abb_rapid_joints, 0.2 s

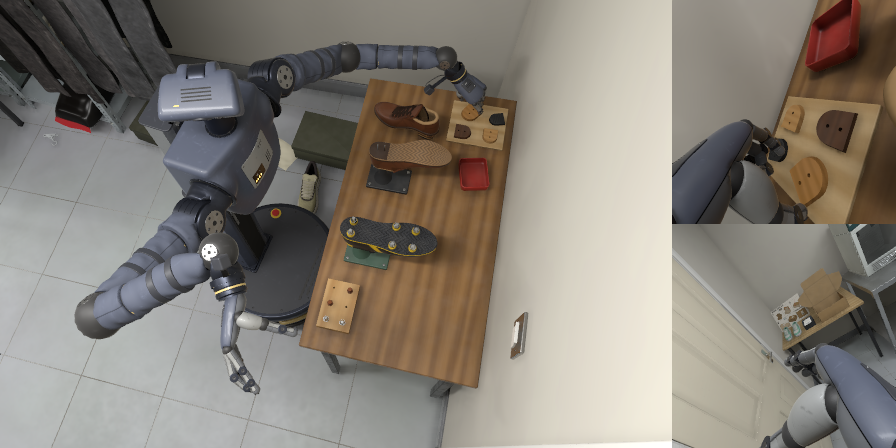R joints 20 114 22 122 -121 97 -27, 425 -488 1418, 94 -19 -29, -22 -97 -6, 96, tips 15 -12 123, 21 106 124, 4 106 125, -13 107 122, -28 104 102. L joints 29 54 -13 65 66 -55 -48, 597 568 863, 13 28 -95, -90 43 0, 43, tips 15 -7 124, 15 -86 125, 6 -44 75, -10 -40 66, -22 -39 59. Torso joints 710. Base. Camera 646 -564 2378, -20 35 -92, 93 36 -7
T_ROB_R: MoveAbsJ [20.4,113.5,22.5,122.3,-120.6,97.1,-27.1], vmax, fine, tool0;
T_ROB_R: g_MoveTo 96.0;
T_ROB_R: Set_thumb [14.9,-12.0,123.1];
T_ROB_R: Set_index [21.1,105.7,124.2];
T_ROB_R: Set_middle [3.9,106.4,125.3];
T_ROB_R: Set_ring [-12.6,106.7,121.6];
T_ROB_R: Set_little [-28.2,104.4,102.2];
T_ROB_L: MoveAbsJ [28.9,53.8,-13.4,65.1,65.6,-54.5,-47.5], vmax, fine, tool0;
T_ROB_L: g_MoveTo 42.8;
T_ROB_L: Set_thumb [14.8,-7.0,124.0];
T_ROB_L: Set_index [15.0,-86.0,125.4];
T_ROB_L: Set_middle [6.2,-43.6,74.6];
T_ROB_L: Set_ring [-9.7,-40.4,66.2];
T_ROB_L: Set_little [-21.6,-39.2,59.4];
Set_torso [709.6];
Set_base [0.0,0.0,0.0];

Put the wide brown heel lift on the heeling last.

T_ROB_R: MoveAbsJ [20.3,113.6,22.5,122.3,-120.6,97.0,-27.1], vmax, fine, tool0;
T_ROB_R: Set_index [21.1,105.6,124.3];
T_ROB_R: Set_middle [3.9,106.3,125.3];
T_ROB_L: MoveAbsJ [29.6,52.9,-13.6,62.6,65.9,-53.7,-49.6], vmax, fine, tool0;
T_ROB_L: g_MoveTo 42.3;
T_ROB_L: Set_thumb [14.8,-7.1,124.0];
T_ROB_L: Set_index [14.9,-86.4,124.8];
T_ROB_L: Set_middle [6.3,-43.6,74.7];
T_ROB_L: Set_ring [-9.7,-40.4,66.3];
T_ROB_L: Set_little [-20.6,-39.3,59.8];
